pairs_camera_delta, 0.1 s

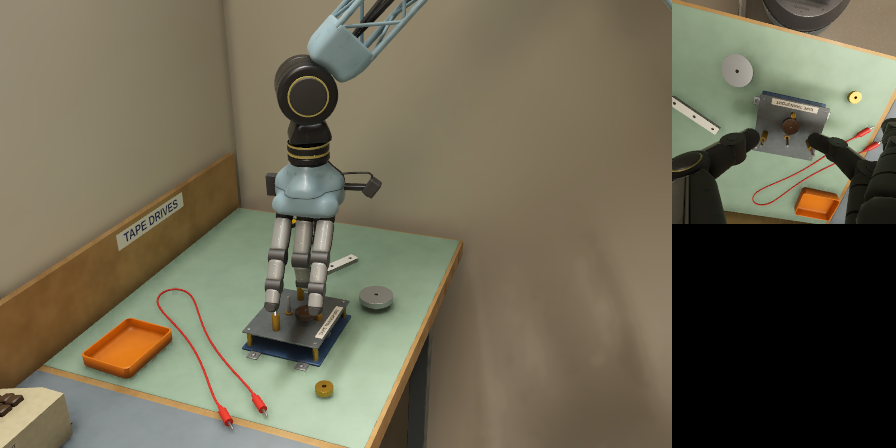R -33 68 999, 3 90 43, -20 43 -88, 62, tips 0 -44 169, 30 123 158, 0 42 171, -30 124 158. Camera 610, -2 -90 -43

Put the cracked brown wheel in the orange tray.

position x=-16 y=+6 z=-11 rotation rx=+0.3 ry=+7.9 rz=+4.3 grip=+1 thumb thumb_x=+0 thumb_y=+0 thumb_z=+0 index index_x=+0 index_y=+1 index_z=-1 middle middle_x=+0 middle_y=+0 middle_z=+1 ring ring_x=+0 ring_y=+1 ring_z=-1
